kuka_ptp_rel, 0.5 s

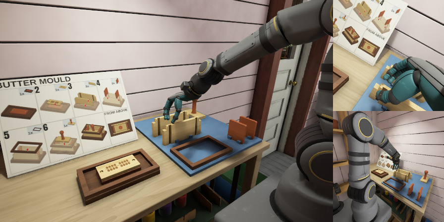R joints -24 -2 -19 124 34 22 -15, 469 105 125, 0 35 -94, 100 -1 -1, 27, tips 13 19 104, 18 57 105, 3 60 105. Torso joints 587. Base. Camera -24 450 382, 78 -52 -35, -56 -83 0

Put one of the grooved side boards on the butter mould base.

PTP_REL {A1 7.19, A2 5.77, A3 -7.00, A4 -2.29, A5 20.62, A6 11.15, A7 -24.50}
GRIP(27.2)
SET_thumb({thumb_x -0.4, thumb_y -1.4, thumb_z 0.2})
SET_index({index_x 0.0, index_y 2.1, index_z 0.0})
SET_middle({middle_x 0.0, middle_y -1.2, middle_z -0.4})
